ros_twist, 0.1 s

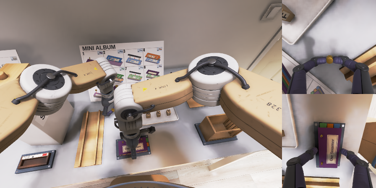R 280 22 29, 0 1 -100, -100 -10 0, 62, tips 0 -40 146, 0 39 146. L 479 127 -1, 0 0 -100, -82 57 0, 12, tips 0 16 130, 0 -12 130. Base. Camera 94 -3 605, 63 -3 -77, -5 -100 0

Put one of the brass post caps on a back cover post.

right_twist: {linear: {x: 0.001, y: -0.003, z: 0.077}, angular: {x: 0.00, y: 0.00, z: 0.00}}
right_gripper: {position: 0.063}
right_thumb: {thumb_x: 0.000, thumb_y: 0.000, thumb_z: 0.000}
right_index: {index_x: 0.000, index_y: 0.000, index_z: 0.000}
left_twist: {linear: {x: 0.001, y: -0.003, z: 0.068}, angular: {x: 0.00, y: 0.00, z: 0.00}}
left_gripper: {position: 0.000}
left_thumb: {thumb_x: 0.000, thumb_y: 0.000, thumb_z: 0.000}
left_index: {index_x: 0.000, index_y: 0.000, index_z: 0.000}
cmd_vel: {linear: {x: 0.000, y: 0.000}, angular: {z: 0.00}}
